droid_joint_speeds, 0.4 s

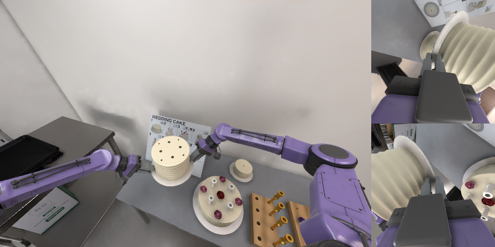R joints 89 57 77 99 -33 -63 36, 504 -135 274, -5 70 -72, 4 -72 -70, 14. L joints 101 53 60 107 -29 -40 32, 491 79 274, 4 -76 -65, 4 -65 76, 12. Torso joints 822. Base. Camera 138 -18 829, 75 -17 -64, -21 -98 0

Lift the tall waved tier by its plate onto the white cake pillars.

[0.00, -0.01, 0.00, -0.01, 0.00, 0.00, 0.00, 0.87, -0.01, 0.00, 0.00, -0.01, 0.01, -0.01, -0.01, 0.89, 0.000, -0.004, 0.000, -0.098]
